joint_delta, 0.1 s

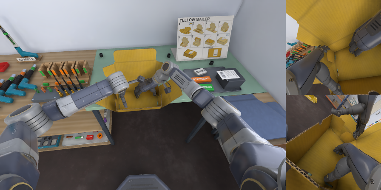R joints 12 60 -62 38 88 -69 -86, 598 -41 775, 11 3 -99, -9 100 2, 92, tips 14 -8 124, 19 99 125, 4 98 125, -12 99 122, -28 99 105. L joints 26 63 -86 87 30 -86 79, 547 93 837, -6 -2 -100, -95 -32 6, 96, tips 15 36 106, 21 -130 107, 4 -129 109, -13 -131 104, -31 -125 83. Torso joints 544. Base. Camera 104 -2 1400, 62 -3 -78, -4 -100 0

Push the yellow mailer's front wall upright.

R492494505472507500474484t500505501i502498501m500499500r500500500l500500500 L575497465539516584394500t501500500m501503502r500499500l500500500 T498 B500500500
